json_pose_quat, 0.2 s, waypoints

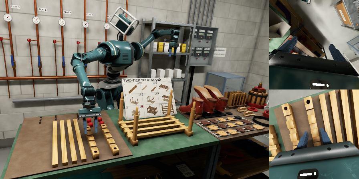R 400 -729 80, 34 -24 -91, -58 -81 0, 42. L 390 334 417, 0 0 -100, 0 100 0, 110. Base. Camera 1024 -1352 578, -50 82 -28, 84 53 7
{"right": {"position": [0.400, -0.729, 0.080], "rotation": [0.065, 0.930, -0.297, 0.206], "gripper": 0.042}, "left": {"position": [0.390, 0.334, 0.417], "rotation": [0.000, -0.001, 1.000, 0.000], "gripper": 0.110}, "base": [0.000, 0.000, 0.000]}

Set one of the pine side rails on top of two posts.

{"right": {"position": [0.400, -0.729, 0.075]}}
